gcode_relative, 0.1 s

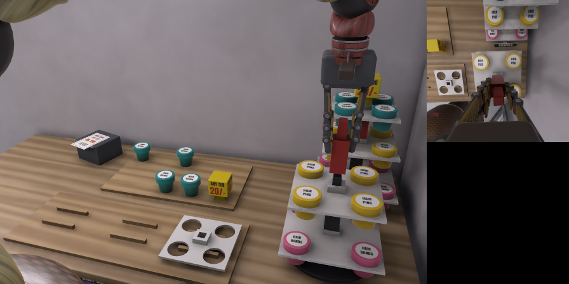R 584 -408 291, 1 -2 -100, 16 -99 2, 31. Base. Camera -122 -487 618, 80 42 -43, 45 -89 -4

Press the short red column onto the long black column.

G91 G1 X0.0 Y0.0 Z0.0 A0.0 B0.0 C0.0 S19.6
